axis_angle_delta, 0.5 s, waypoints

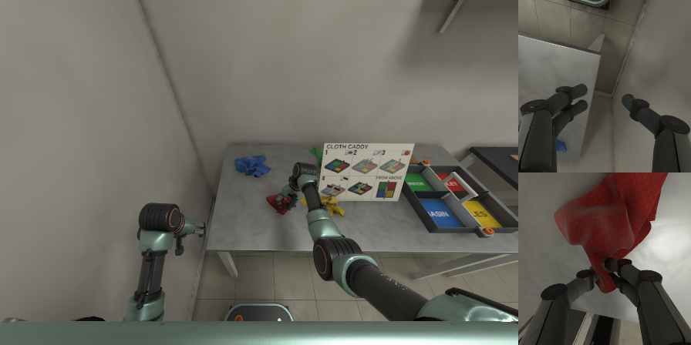R 552 -114 859, -8 26 -96, -2 -97 -26, 3, tips 0 -12 147, 12 7 148, -12 9 147. L 384 249 951, 21 0 -98, -17 98 -3, 44, tips 0 31 145, 12 -30 147, -12 -30 146. Base. Head 0 49. Camera 132 0 1582, 66 0 -75, 0 -100 0

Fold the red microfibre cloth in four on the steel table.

right position: -0.1 0.0 -2.2; rotation: 0.62 -0.78 0.03 0.1; gripper: 0.0; thumb: 0.0 2.6 -1.4; index: 0.0 -1.9 -1.0; middle: 0.0 -1.9 -0.9
left position: -0.1 0.1 -2.3; gripper: 4.4; thumb: 0.0 0.0 0.0; index: 0.0 0.0 0.0; middle: 0.0 0.0 0.0
base: 0.0 0.0 0.0
